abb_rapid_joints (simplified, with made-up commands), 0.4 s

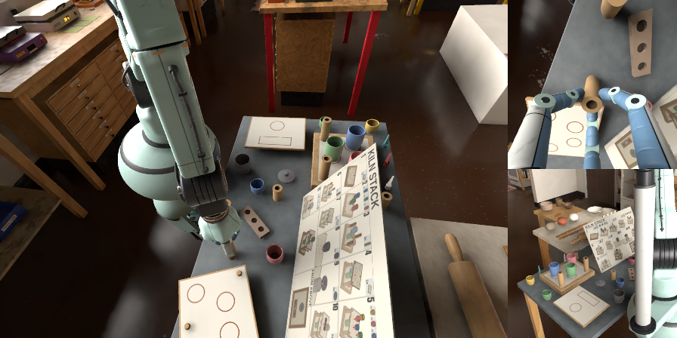R joints 52 30 131 13 17 -65, 214 -293 84, 0 0 -100, 100 -1 0, 24, tips 0 -22 146, 17 10 147, -17 9 147. Torso joints 312. Base. Camera 386 -554 705, -18 62 -76, 98 18 -9
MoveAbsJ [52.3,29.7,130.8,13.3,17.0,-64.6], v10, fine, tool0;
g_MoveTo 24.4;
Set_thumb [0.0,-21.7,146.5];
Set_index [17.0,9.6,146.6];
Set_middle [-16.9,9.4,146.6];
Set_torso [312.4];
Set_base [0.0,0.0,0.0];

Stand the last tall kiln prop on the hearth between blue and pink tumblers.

MoveAbsJ [48.8,23.8,131.2,9.8,22.0,-58.2], v150, fine, tool0;
g_MoveTo 9.4;
Set_thumb [0.0,-13.2,142.8];
Set_index [7.1,4.5,141.7];
Set_middle [-5.4,3.0,141.2];
Set_base [-0.2,0.0,0.0];
